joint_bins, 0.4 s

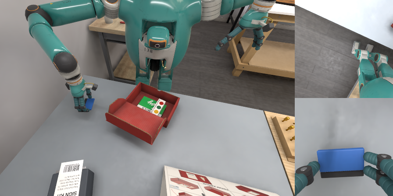R joints 61 78 -60 110 84 -79 43, 420 -327 74, 2 1 -100, 100 6 2, 65, tips 0 -45 145, 12 37 146, -12 37 146. L joints 94 114 -59 137 -58 95 -31, 249 336 305, -1 0 -100, 18 -98 0, 126, tips 0 88 137, 12 -88 138, -12 -87 138. Torso joints 479. Base. Camera 800 -24 607, -63 -2 -78, -6 100 2

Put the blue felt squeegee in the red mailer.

130 129 128 139 126 125 118 101 128 128 128 128 128 128 128 128 128 128 129 128 128 128 128 127 255 128 128 128 128 128 128 128 128 128 128 128 128 128
